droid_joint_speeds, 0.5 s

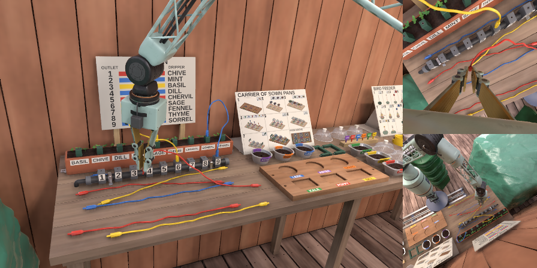R joints 49 55 85 -10 33 85, 618 -722 114, 0 -14 -99, -81 58 -9, 11. Torso joints 266. Base. Camera 774 166 602, -35 -85 -38, -93 36 6

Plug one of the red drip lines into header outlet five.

[-0.09, -0.05, 0.23, -1.19, -0.15, 0.69, 1.00, 0.000, 0.000, 0.000, 0.000]
